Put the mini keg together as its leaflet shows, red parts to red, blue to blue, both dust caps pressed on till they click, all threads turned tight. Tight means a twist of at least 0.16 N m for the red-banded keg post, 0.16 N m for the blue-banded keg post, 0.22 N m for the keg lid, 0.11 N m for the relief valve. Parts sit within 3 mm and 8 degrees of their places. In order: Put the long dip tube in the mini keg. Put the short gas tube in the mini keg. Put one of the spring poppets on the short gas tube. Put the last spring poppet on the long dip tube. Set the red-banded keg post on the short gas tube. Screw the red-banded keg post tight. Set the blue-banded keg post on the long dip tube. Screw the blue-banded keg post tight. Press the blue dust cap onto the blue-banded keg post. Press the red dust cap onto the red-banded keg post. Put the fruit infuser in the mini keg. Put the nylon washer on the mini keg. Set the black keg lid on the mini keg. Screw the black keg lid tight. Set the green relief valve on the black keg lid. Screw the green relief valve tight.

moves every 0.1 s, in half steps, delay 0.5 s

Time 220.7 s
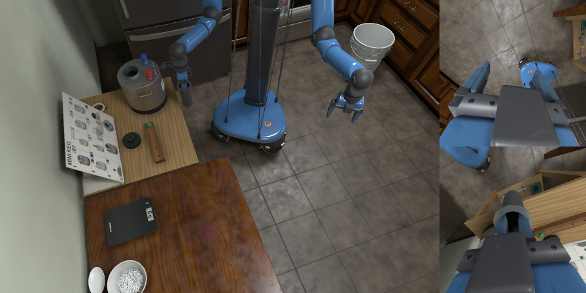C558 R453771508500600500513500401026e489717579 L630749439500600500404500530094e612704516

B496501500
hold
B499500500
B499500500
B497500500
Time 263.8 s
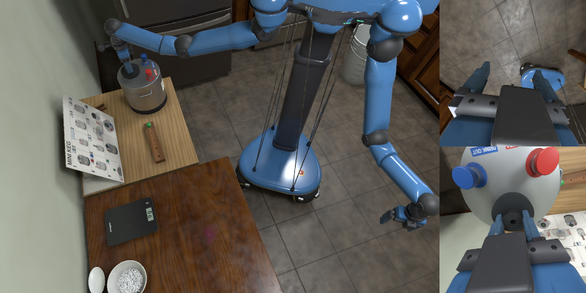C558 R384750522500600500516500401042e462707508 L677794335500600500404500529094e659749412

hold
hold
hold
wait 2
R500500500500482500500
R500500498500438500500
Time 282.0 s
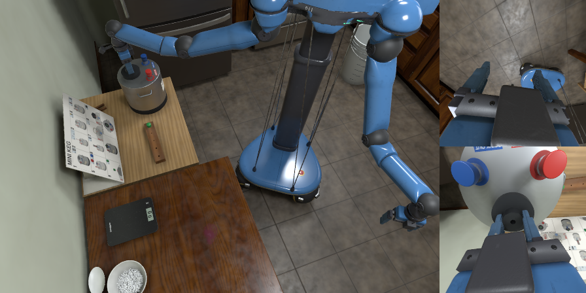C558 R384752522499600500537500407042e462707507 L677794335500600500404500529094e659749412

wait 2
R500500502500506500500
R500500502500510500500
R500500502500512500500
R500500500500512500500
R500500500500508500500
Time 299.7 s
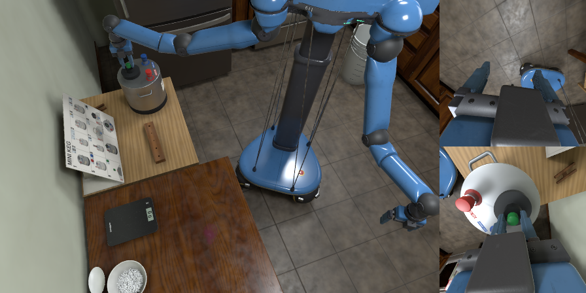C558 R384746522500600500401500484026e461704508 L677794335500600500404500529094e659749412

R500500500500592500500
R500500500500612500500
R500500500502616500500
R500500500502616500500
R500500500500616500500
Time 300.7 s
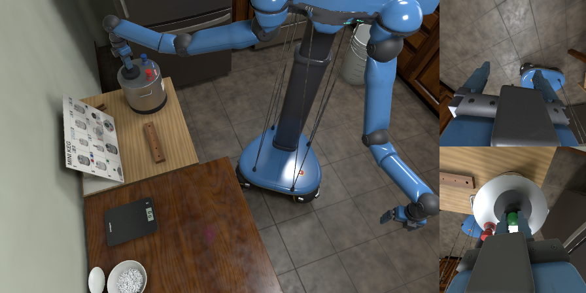C558 R384746522500600500453500588023e461705508 L677794335500600500404500529094e659749412

R500500500500616500500
R500500500500614500500
R500500500500614498500
R500500500500616498500
R500500500500616500500
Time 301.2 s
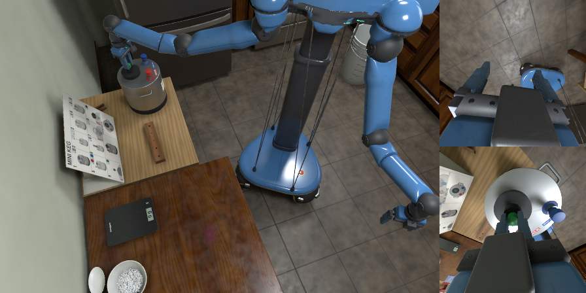C558 R384746522500600500558500582023e461705508 L677794335500600500404500529094e659749412

R500500500500614500500
R500500500500614498500
R500500500500616500500
R500500500500616500500
R500500500500616500500
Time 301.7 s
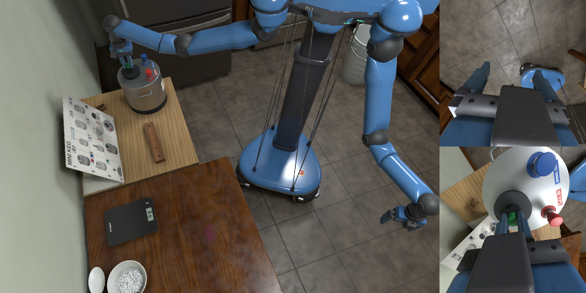C558 R384746522499600500599501485023e461705508 L677794335500600500404500529094e659749412

R500500500500608500500
R500500500498566500500
hold
R500498500500504500500
hold
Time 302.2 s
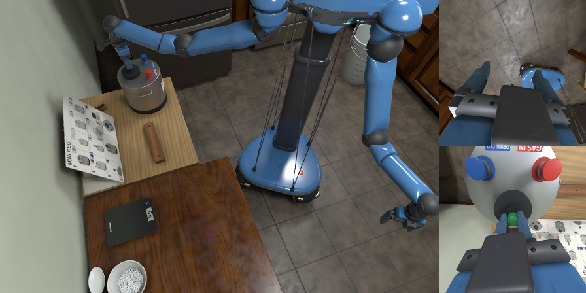C558 R384747522500600501531501405023e461705507 L677794335500600500404500529094e659749412

hold
R500498500500498500511
hold
hold
hold
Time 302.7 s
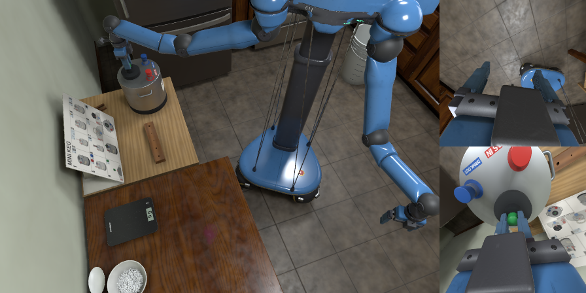C558 R384747522500600501502501400023e461705507 L677794335500600500404500529094e659749412

hold
hold
R500500500500492500500
R500500502498452500500
R500500502498408500500
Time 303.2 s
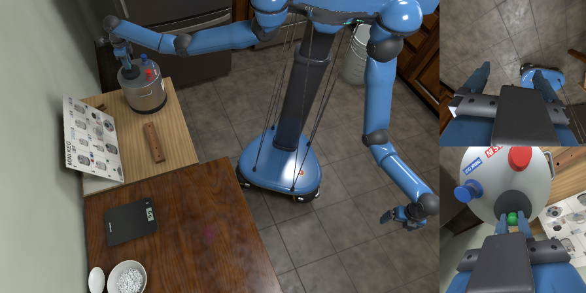C558 R384746522500600501503501400034e461705507 L677794335500600500404500529094e659749412

R500500500500390500500
R500500500500386500500
R502500500500384500500
R502498500500384500500
R500498500500384500500
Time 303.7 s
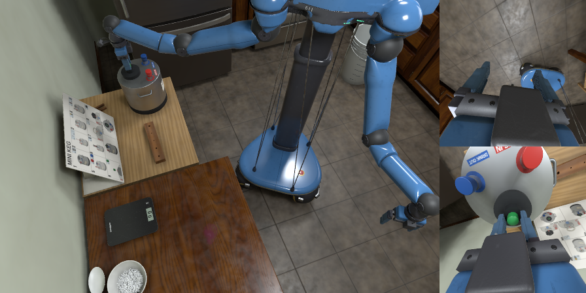C558 R384746522500600500538500408034e461704508 L677794335500600500404500529094e659749412

R500500500500386500500
R500500500500386500500
R500500500500384498500
R500500500500384498500
R500500500500386500500
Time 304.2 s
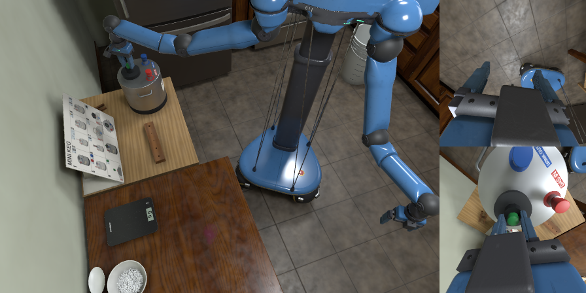C558 R384746522500600500600500492034e461705507 L677794335500600500404500529094e659749412

R500498500500386500500
R502498500500384500500
R502500500500384500500
R500500502500386498500
R500500500500384498500
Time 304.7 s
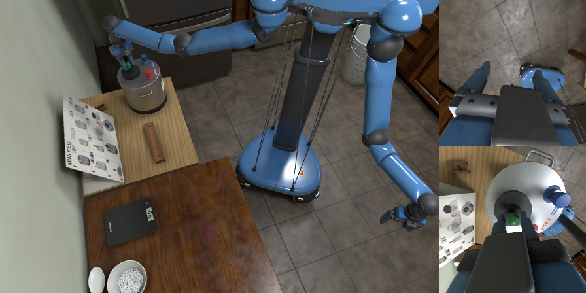C558 R384747522500600500552500585034e461705507 L677794335500600500404500529094e659749412

R500500500500384500500
R500500500500386500500
R500498500500386500500
R500498500500384500500
R500500500500392500467
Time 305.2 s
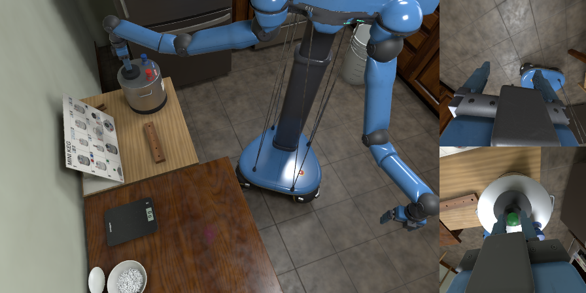C558 R384746522500600500447500585034e461705507 L677794335500600500404500529094e659749412

R500500500500434500500
R502500500500478500500
hold
R500500500500500500500
hold
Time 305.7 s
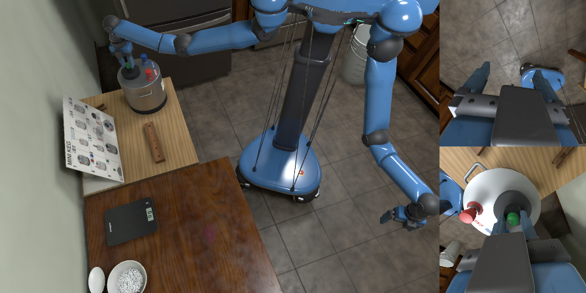C558 R384746522500600500400500494034e461705507 L677794335500600500404500529094e659749412

R500500500500508500500
R500500500500550500500
R500500502500592500500
R500500502500610500500
R500500500500616500500
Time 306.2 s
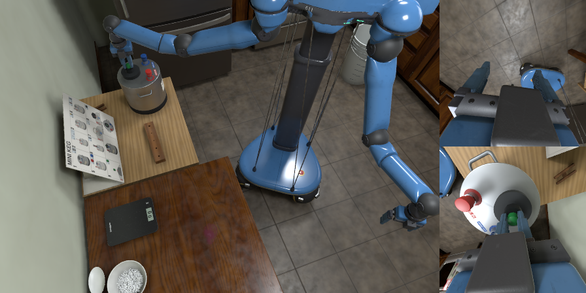C558 R384746522500600500401500484022e461705507 L677794335500600500404500529094e659749412

R500500500500616500500
R500500500500614500500
R500500500500616500500
R500500500500616500500
R500500500500616500500
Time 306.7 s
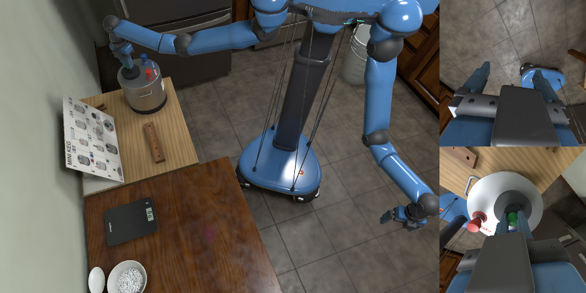C558 R384747522500600500420500560022e461705507 L677794335500600500404500529094e659749412

R500500500500616500500
R500500500500614500500
R500500500500614500500
R500500500502616500500
R500500500502616500500
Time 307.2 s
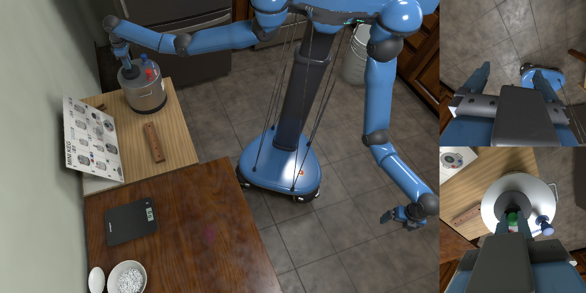C558 R384747522500600500517500598022e461705507 L677794335500600500404500529094e659749412

R500500500500616500500
R500500500500614500500
R500500500502614500500
R500500500502616500500
R500500500500616500500
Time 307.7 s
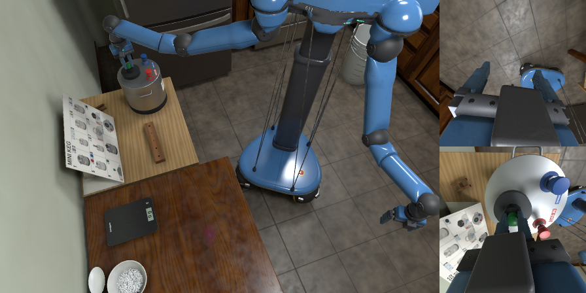C558 R384747522500600500596500529022e461705508 L677794335500600500404500529094e659749412

R500500500500616500500
R500500500502616500500
R500500500500608500500
R500500500500566500500
hold
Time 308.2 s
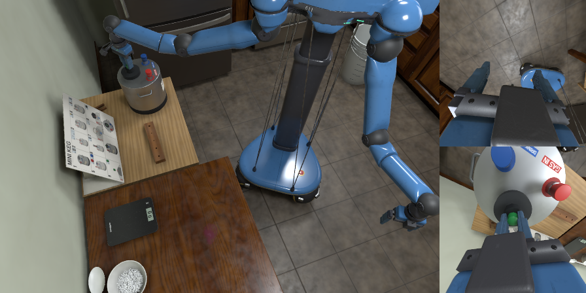C558 R384747522500600500569500428022e461705508 L677794335500600500404500529094e659749412

R500500500500504500500
hold
hold
R500500500500500500511
hold
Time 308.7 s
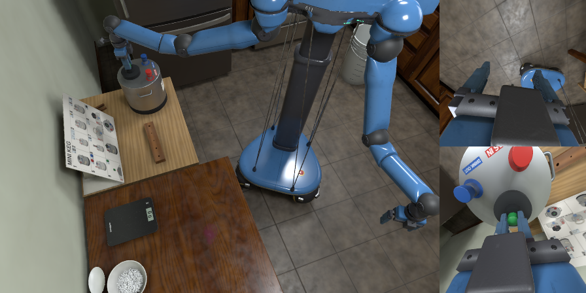C558 R384747522500600500503500400022e461705507 L677794335500600500404500529094e659749412

hold
hold
R500500500500490500500
R500498502500450500500
R500498502500408500500
R500500500500388500500
